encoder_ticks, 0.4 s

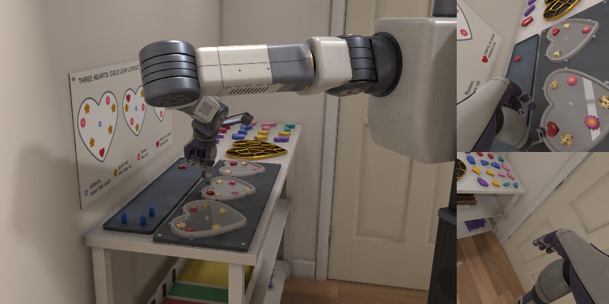R joints 9 118 -5 117 99 -47 30, 472 -409 295, 0 0 -100, 100 0 0, 96, tips 15 -12 123, 21 106 124, 4 106 125, -13 107 122, -28 104 102. L joints 68 91 -93 124 48 -39 47, 437 389 51, 0 0 -100, -100 8 0, 19, tips 15 -23 125, 15 -71 126, 6 -44 74, -9 -40 66, -21 -39 60. Torso joints 683. Base. Camera -693 750 456, 90 -34 -27, -35 -94 0
2146,3391,1987,3384,3173,1508,2390,96,15,-12,123,21,106,124,4,106,125,-13,107,122,-28,104,102,2819,3089,990,3454,2590,1600,2588,19,15,-23,125,15,-71,126,6,-44,74,-9,-40,66,-21,-39,60,683,0,0,2048

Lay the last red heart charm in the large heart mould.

2145,3390,1987,3384,3173,1509,2390,96,15,-12,123,21,106,124,4,106,125,-13,107,122,-28,104,102,2875,2978,966,3407,2500,1434,2845,19,15,-23,125,15,-71,126,6,-44,74,-9,-40,66,-21,-39,60,683,0,0,2048
